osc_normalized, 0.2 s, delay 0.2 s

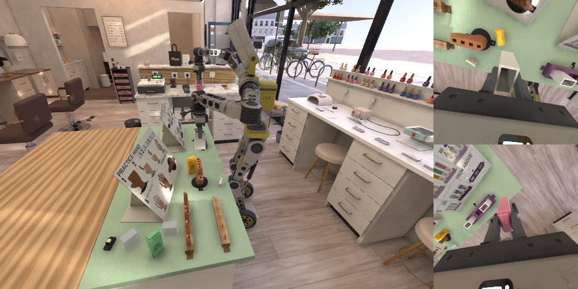R 420 -220 398, 0 0 -100, -25 -97 0, 23. L 313 370 236, 1 1 -100, 30 -96 -1, 34. Base. Camera 139 1242 696, 8 -86 -51, -99 -10 2

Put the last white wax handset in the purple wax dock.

[0.000, 0.000, 0.000, 0.000, 0.000, 0.000, 1.00, 0.066, -0.369, 0.002, 0.004, -0.004, -0.421, 0.99, 0.000, 0.000, 0.000]
